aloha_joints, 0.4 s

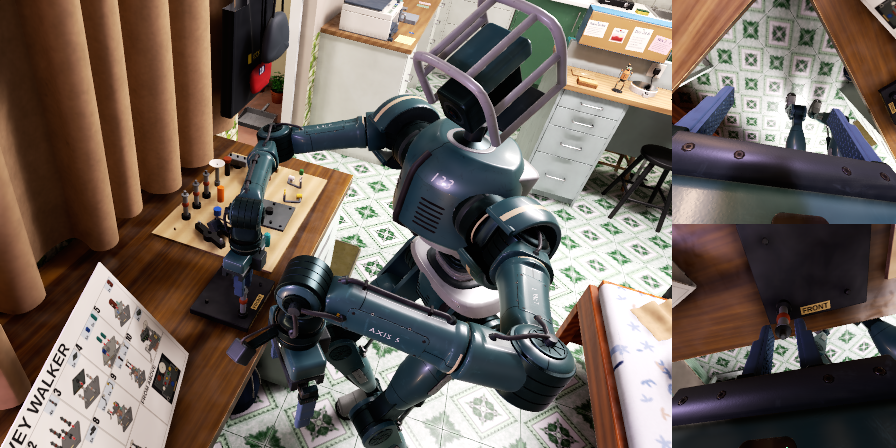R joints 74 22 -82 90 75 -92 106, 474 -60 117, 1 0 -100, -64 -77 0, 25. L joints 106 53 -95 89 99 -98 36, 496 310 292, 0 0 -100, 0 -100 0, 110. Torso joints 374. Base. Camera 672 685 930, -37 -69 -62, -92 37 15
[1.850, 0.933, -1.652, 1.549, 1.735, -1.717, 0.622, 1.00, 1.295, 0.384, -1.433, 1.563, 1.309, -1.599, 1.855, 0.23, 0.374, 0.000, 0.000, 0.000]

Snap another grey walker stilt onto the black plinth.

[1.849, 0.934, -1.653, 1.550, 1.734, -1.715, 0.622, 1.00, 1.334, 0.571, -1.372, 1.629, 1.370, -1.649, 1.728, 0.30, 0.374, 0.000, 0.000, 0.000]
